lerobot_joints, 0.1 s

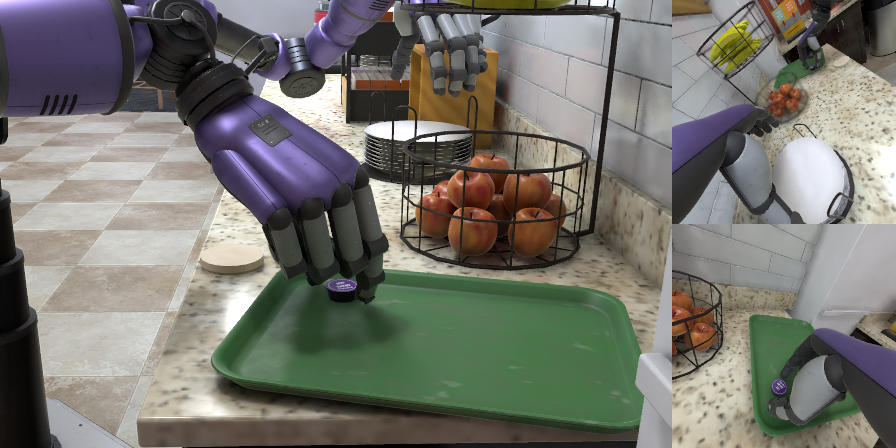R joints 89 20 -89 97 46 -72 94, 848 46 33, 6 29 -96, 99 -10 3, 32, tips 26 41 218, 26 123 220, 11 76 129, -17 70 116, -37 68 105. L joints 11 64 32 115 90 -98 -16, 559 662 176, 1 -1 -100, -82 57 -2, 168, tips 25 43 201, 37 -206 201, 7 -207 202, -22 -208 196, -49 -203 164. Torso joints 397. Camera 1374 -618 382, -59 74 -32, 78 63 1
{"right_j1.pos": 89.4, "right_j2.pos": 19.9, "right_j3.pos": -88.7, "right_j4.pos": 96.7, "right_j5.pos": 46.1, "right_j6.pos": -71.6, "right_j7.pos": 94.5, "right_grip.pos": 19, "right_thumb_x.pos": 25.8, "right_thumb_y.pos": 40.9, "right_thumb_z.pos": 218.1, "right_index_x.pos": 26.1, "right_index_y.pos": 123.5, "right_index_z.pos": 219.6, "right_middle_x.pos": 11.0, "right_middle_y.pos": 75.6, "right_middle_z.pos": 129.4, "right_ring_x.pos": -17.5, "right_ring_y.pos": 70.4, "right_ring_z.pos": 115.5, "right_little_x.pos": -37.3, "right_little_y.pos": 68.3, "right_little_z.pos": 104.5, "left_j1.pos": 10.6, "left_j2.pos": 64.0, "left_j3.pos": 32.3, "left_j4.pos": 114.6, "left_j5.pos": 90.0, "left_j6.pos": -97.5, "left_j7.pos": -15.7, "left_grip.pos": 100, "left_thumb_x.pos": 24.8, "left_thumb_y.pos": 43.2, "left_thumb_z.pos": 201.1, "left_index_x.pos": 36.8, "left_index_y.pos": -206.1, "left_index_z.pos": 200.8, "left_middle_x.pos": 6.9, "left_middle_y.pos": -206.6, "left_middle_z.pos": 202.4, "left_ring_x.pos": -22.0, "left_ring_y.pos": -208.0, "left_ring_z.pos": 195.5, "left_little_x.pos": -48.7, "left_little_y.pos": -202.8, "left_little_z.pos": 163.5, "t1.pos": 396.9}

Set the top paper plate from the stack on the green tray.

{"right_j1.pos": 89.7, "right_j2.pos": 19.9, "right_j3.pos": -88.4, "right_j4.pos": 96.8, "right_j5.pos": 46.5, "right_j6.pos": -71.9, "right_j7.pos": 94.3, "right_grip.pos": 19, "right_thumb_x.pos": 25.9, "right_thumb_y.pos": 40.7, "right_thumb_z.pos": 218.2, "right_index_x.pos": 25.8, "right_index_y.pos": 122.6, "right_index_z.pos": 219.6, "right_middle_x.pos": 11.0, "right_middle_y.pos": 76.1, "right_middle_z.pos": 129.2, "right_ring_x.pos": -17.6, "right_ring_y.pos": 70.2, "right_ring_z.pos": 115.0, "right_little_x.pos": -36.6, "right_little_y.pos": 68.4, "right_little_z.pos": 104.7, "left_j1.pos": 10.6, "left_j2.pos": 64.0, "left_j3.pos": 32.4, "left_j4.pos": 114.6, "left_j5.pos": 90.0, "left_j6.pos": -97.5, "left_j7.pos": -15.7, "left_grip.pos": 100, "left_thumb_x.pos": 26.2, "left_thumb_y.pos": 43.5, "left_thumb_z.pos": 200.8, "left_index_x.pos": 36.8, "left_index_y.pos": -206.1, "left_index_z.pos": 200.7, "left_middle_x.pos": 6.9, "left_middle_y.pos": -206.3, "left_middle_z.pos": 202.5, "left_ring_x.pos": -21.9, "left_ring_y.pos": -207.7, "left_ring_z.pos": 195.9, "left_little_x.pos": -48.8, "left_little_y.pos": -203.9, "left_little_z.pos": 162.7, "t1.pos": 396.9}
